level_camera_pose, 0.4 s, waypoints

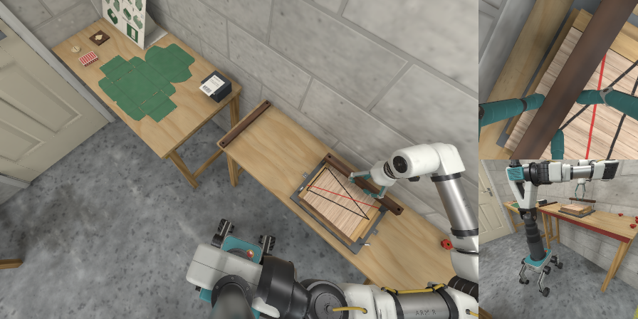R 469 842 231, 5 100 7, -69 9 -72, 42, tips 0 -23 202, 26 13 199, -26 14 200. Base. Head 20 69. Camera 1784, -1 93 37, 100 1 0
R617711308505600507431509428042t500500500i500500500m500500500 B500500500 E500500

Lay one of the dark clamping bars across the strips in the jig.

R619712310506600508432510428027t500526493i493480495m507480495
